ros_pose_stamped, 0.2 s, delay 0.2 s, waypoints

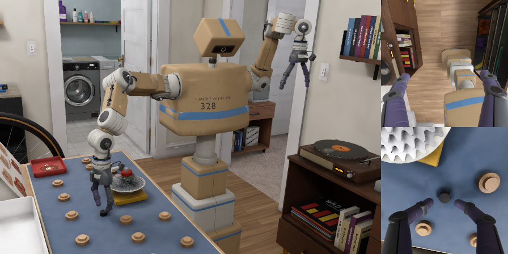R 357 -640 904, 0 0 -100, 97 23 -1, 37, tips 0 -28 146, 0 26 146. L 361 193 1274, 0 0 -100, 0 -100 0, 126, tips 0 75 146, 0 -74 147. Base. Camera 1430 -945 1540, -82 49 -30, 50 87 5
right_pose: {position: {x: 0.3574, y: -0.6396, z: 0.9041}, orientation: {x: -0.619, y: -0.786, z: 0.003, w: 0.001}}
right_gripper: {position: 0.0375}
right_thumb: {thumb_x: 0.0000, thumb_y: -0.0281, thumb_z: 0.1455}
right_index: {index_x: 0.0000, index_y: 0.0260, index_z: 0.1461}
left_pose: {position: {x: 0.3609, y: 0.1925, z: 1.2737}, orientation: {x: -1.000, y: 0.000, z: -0.001, w: 0.000}}
left_gripper: {position: 0.1261}
left_thumb: {thumb_x: 0.0000, thumb_y: 0.0745, thumb_z: 0.1460}
left_index: {index_x: 0.0000, index_y: -0.0740, index_z: 0.1466}
base: {forward: 0.0000, left: 0.0000, turn_left: 0.000}

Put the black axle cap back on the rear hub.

right_pose: {position: {x: 0.3577, y: -0.6386, z: 0.8849}, orientation: {x: -0.618, y: -0.786, z: 0.002, w: 0.000}}
right_gripper: {position: 0.0357}
right_thumb: {thumb_x: 0.0000, thumb_y: -0.0273, thumb_z: 0.1461}
right_index: {index_x: 0.0000, index_y: 0.0264, index_z: 0.1463}
left_pose: {position: {x: 0.3605, y: 0.1927, z: 1.2734}, orientation: {x: -1.000, y: 0.000, z: 0.001, w: 0.000}}
base: {forward: 0.0002, left: 0.0002, turn_left: 0.000}
